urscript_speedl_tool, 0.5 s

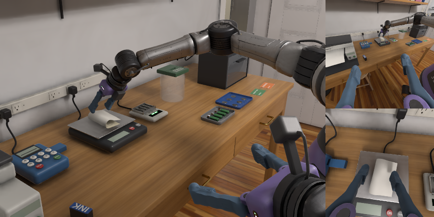R -212 470 1090, -50 81 29, 66 15 73, 54. L 98 278 406, -42 29 86, 83 -26 49, 100. Camera 1341, 0 40 92, 100 -1 0

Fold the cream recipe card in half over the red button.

speedl(in_tool([-0.030, -0.016, 0.055, -0.22, 0.00, -0.15]), a=5) # right
rq_move(255) # right
speedl(in_tool([0.000, 0.000, 0.000, 0.00, 0.00, 0.00]), a=5) # left
rq_move(0) # left
